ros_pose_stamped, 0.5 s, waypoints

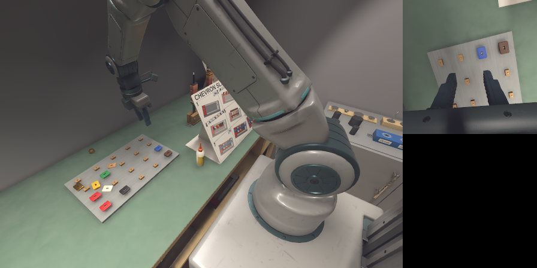R 604 -37 166, -1 -14 -99, -99 12 -1, 39. Base. Camera 82 300 562, 46 -63 -62, -80 -60 1
pose: {position: {x: 0.6041, y: -0.0371, z: 0.1662}, orientation: {x: 0.661, y: -0.747, z: 0.051, w: 0.052}}
gripper: {position: 0.0394}
base: {forward: 0.0000, left: 0.0000, turn_left: 0.000}

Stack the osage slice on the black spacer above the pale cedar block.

pose: {position: {x: 0.6082, y: 0.1549, z: 0.1025}, orientation: {x: 0.629, y: -0.777, z: 0.013, w: 0.011}}
